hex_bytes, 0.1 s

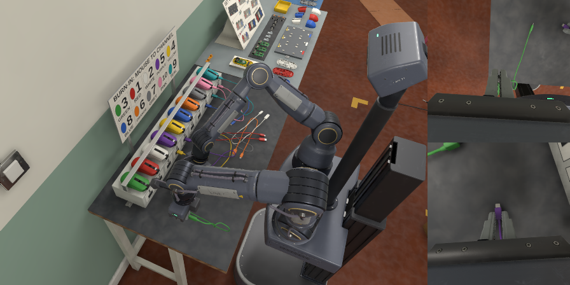R -58 1172 712, -17 97 -17, -70 0 71, 11. L -69 940 440, -1 100 0, 40 0 92, 3. Base. Camera 1187, 2 79 61, 100 -2 0

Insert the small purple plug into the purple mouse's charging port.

8087FC76A800800800FFF800800800800800800FFF800800800
